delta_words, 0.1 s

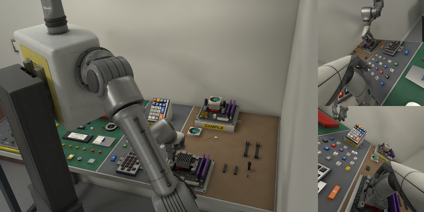R 4 813 972, -1 100 2, 47 -1 88, 1, tips 18 38 121, 19 62 123, 7 49 68, -11 47 60. L -215 747 1273, 0 100 0, -76 0 65, 104, tips 9 10 133, 25 -112 135, 7 -113 135, -11 -113 131. Base. Camera 880, -4 51 86, 100 7 0

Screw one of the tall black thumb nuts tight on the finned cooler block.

R near 1 cw 31 tipright 1 close 1t501511496i503486493m500499500r500500500 L away 1 tipaway 0 B500500500
